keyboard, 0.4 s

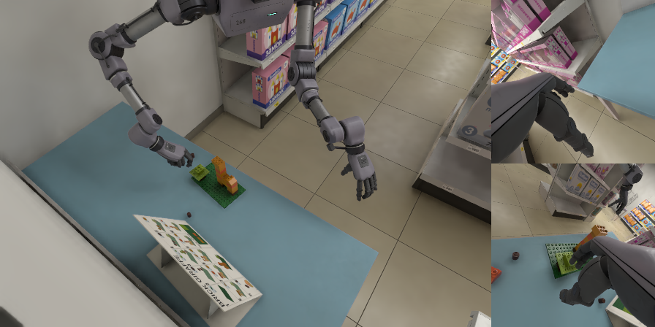R -315 1008 797, 0 100 -1, 100 0 -3, 53, tips 15 13 124, 24 81 125, 5 81 126, -11 40 66, -27 38 59. L 360 958 636, 0 100 0, -39 0 92, 96, tips 15 12 123, 26 -105 124, 5 -106 125, -16 -106 122, -40 -102 103. Base. Camera 1121, -3 79 61, 100 4 0

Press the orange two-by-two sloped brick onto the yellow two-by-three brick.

R> a10 f15 w35 q25
